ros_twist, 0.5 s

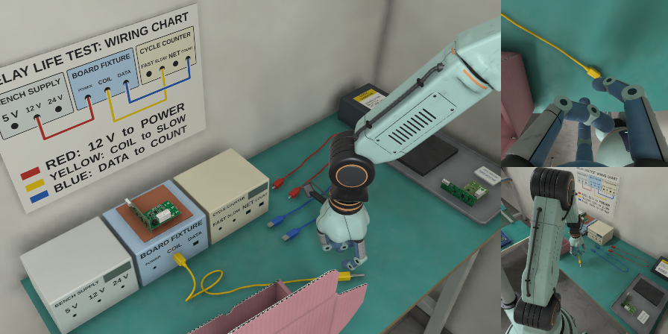R 355 232 888, 0 -4 -100, -49 -87 3, 31, tips 0 28 103, 18 11 147, -18 11 146. Base. Camera -18 764 1681, 57 -48 -67, -64 -77 0

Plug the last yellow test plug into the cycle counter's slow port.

twist: {linear: {x: -0.001, y: -0.010, z: -0.040}, angular: {x: -0.01, y: 0.03, z: 0.00}}
gripper: {position: 0.031}
thumb: {thumb_x: 0.000, thumb_y: 0.000, thumb_z: 0.000}
index: {index_x: 0.000, index_y: 0.000, index_z: 0.000}
middle: {middle_x: 0.000, middle_y: 0.000, middle_z: 0.000}
cmd_vel: {linear: {x: 0.000, y: 0.000}, angular: {z: 0.000}}
